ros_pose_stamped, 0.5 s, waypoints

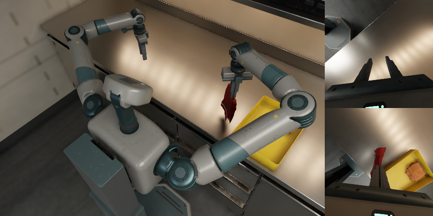R 580 -126 1107, 0 0 -100, 67 -74 0, 2. L 581 499 1042, -1 0 -100, 48 88 0, 50. Base. Camera -229 -490 2060, 43 47 -77, 67 -74 -7
right_pose: {position: {x: 0.5796, y: -0.1262, z: 1.1069}, orientation: {x: 0.933, y: 0.360, z: 0.000, w: 0.002}}
right_gripper: {position: 0.0025}
left_pose: {position: {x: 0.5815, y: 0.4993, z: 1.0424}, orientation: {x: -0.245, y: -0.969, z: -0.001, w: 0.003}}
left_gripper: {position: 0.0504}
base: {forward: 0.0000, left: 0.0000, turn_left: 0.000}

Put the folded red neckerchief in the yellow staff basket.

right_pose: {position: {x: 0.5698, y: -0.1428, z: 1.1108}, orientation: {x: 0.988, y: 0.156, z: -0.001, w: 0.002}}
right_gripper: {position: 0.0051}
left_pose: {position: {x: 0.5814, y: 0.4992, z: 1.0425}, orientation: {x: -0.245, y: -0.969, z: -0.001, w: 0.003}}
base: {forward: -0.0001, left: 0.0000, turn_left: 0.000}
